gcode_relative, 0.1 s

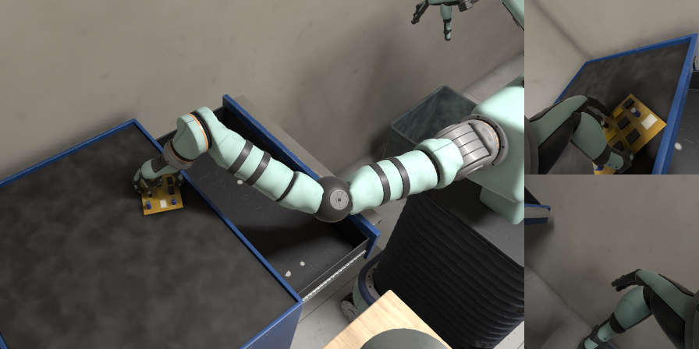R 368 4 1127, -7 0 -100, 100 0 -7, 81, tips 13 -10 103, 18 89 104, 3 90 105. L 450 755 978, 4 -10 -99, -44 -90 7, 42, tips 14 -4 102, 13 -80 101, 5 -37 53. Camera -149 1050 1824, 45 -45 -77, -64 -76 7

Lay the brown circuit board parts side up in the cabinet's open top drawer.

T2 G91 G1 X-0.8 Y-0.6 Z3.6 A0.0 B0.0 C0.0 S27.7
